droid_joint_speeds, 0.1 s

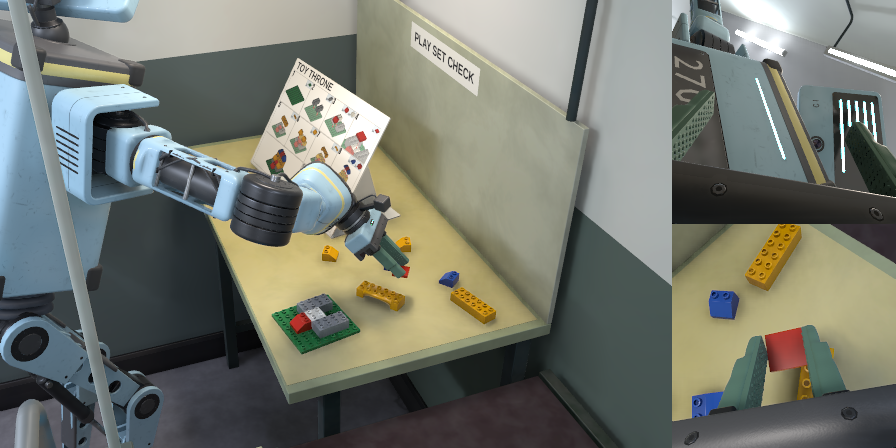R joints 101 88 -103 115 -149 75 108, 425 -601 81, 34 -63 -70, -88 -47 0, 30. L joints -2 15 -2 133 135 -74 -134, 233 109 240, -4 -82 57, 63 42 65, 110. Torso joints 435. Base. Camera -590 -1353 987, 62 57 -54, 67 -74 0

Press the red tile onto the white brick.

[-0.15, 0.02, 0.06, 0.49, 0.29, 0.97, 0.98, 1.00, 0.00, 0.00, 0.00, 0.00, 0.00, 0.00, 0.00, 0.00, 0.000, 0.000, 0.000, 0.00]
